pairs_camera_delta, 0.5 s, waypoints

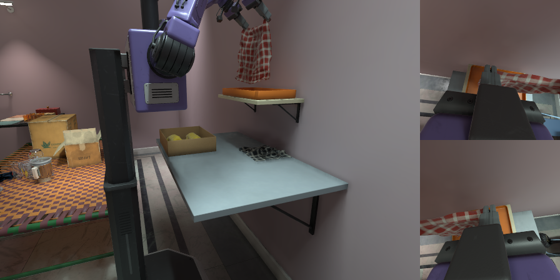R 257 -559 1015, 73 54 41, 34 24 -91, 3. L 189 -610 1202, 73 54 41, 34 24 -91, 2. Base. Camera 1191, -1 -97 -26

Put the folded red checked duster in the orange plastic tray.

R: position x=+5 y=+2 z=+2 rotation rx=-0.1 ry=+0.0 rz=+0.2 grip=+3 | L: position x=+5 y=+2 z=+3 rotation rx=-0.1 ry=+0.0 rz=+0.2 grip=-2
